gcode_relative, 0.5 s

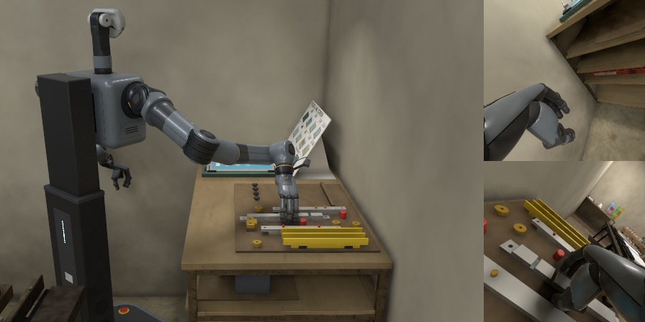R 294 -656 909, 0 0 -100, -75 -67 0, 45, tips 17 16 123, 26 78 124, 6 78 124, -15 78 121. L 291 261 788, 1 0 -100, -100 0 -1, 30, tips 17 -24 124, 26 -70 125, 6 -70 125, -13 -41 66. Base. Camera -1003 -1460 1597, 75 59 -31, 62 -78 1

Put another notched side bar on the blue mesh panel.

T1 G91 G1 X0.0 Y0.0 Z0.0 A0.0 B0.0 C0.0 S34.7
T1 M100 (thumb) 0.0 5.1 0.0
T1 M100 (index) -0.4 -6.1 0.0
T1 M100 (middle) 0.0 -5.7 0.0
T1 M100 (ring) 0.1 -7.5 0.0
T2 G91 G1 X0.0 Y0.0 Z0.0 A0.0 B0.0 C0.0 S30.0
